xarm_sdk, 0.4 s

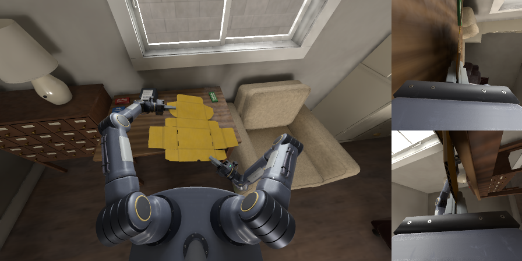R 362 -90 773, 57 79 22, -3 29 -96, 3. L 698 151 853, 23 -92 -31, -7 -33 94, 2. Base. Head 0 54. Camera 47 0 1505, 58 0 -82, 0 -100 0
right.set_servo_cartesian([362.0, -89.9, 773.2, -77.2, 10.9, -33.1])
right.set_gripper_position(21)
left.set_servo_cartesian([697.6, 150.6, 853.1, 108.3, -8.0, 11.6])
left.set_gripper_position(18)
base.move(0.0, 0.0, 0.0)
head.move(0.0, 54.4)

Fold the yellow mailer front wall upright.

right.set_servo_cartesian([361.5, -88.3, 764.4, -86.9, 2.8, -34.5])
right.set_gripper_position(1)
left.set_servo_cartesian([672.6, 156.0, 861.4, 99.5, -32.8, 11.8])
left.set_gripper_position(0)
base.move(-0.1, 0.0, 0.0)
